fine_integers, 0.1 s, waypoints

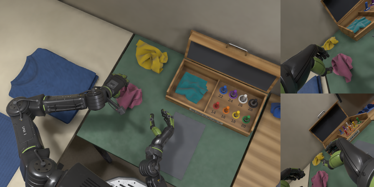R 459 3 1000, 69 70 -18, 72 -70 1, 31, tips 15 24 124, 21 70 125, 4 70 126, -13 70 121, -28 73 109. L 498 196 972, 16 1 -99, -98 10 -15, 39, tips 15 -20 124, 21 -73 125, 4 -74 125, -13 -74 122, -28 -76 110. Base. Camera 84 -174 2371, 29 19 -94, 45 -89 -4
45931,336,100005,-19246,-8239,-16177,3122,1487,2380,12423,2077,6995,12550,402,7009,12552,-1266,7047,12150,-2774,7289,10948,49802,19564,97204,-20251,22299,-1447,3869,1502,-1990,12446,2079,-7316,12537,407,-7402,12539,-1268,-7378,12202,-2797,-7581,10961,0,0,0

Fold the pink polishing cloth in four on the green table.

45918,284,100007,-19273,-8240,-16121,3124,1473,2343,12497,2074,7013,12553,413,7047,12560,-1268,7041,12153,-2760,7364,10947,47879,20130,92765,-19525,24098,-427,3850,1452,-2020,12472,2076,-7310,12539,410,-7408,12535,-1266,-7395,12205,-2793,-7487,10908,0,-4,-1
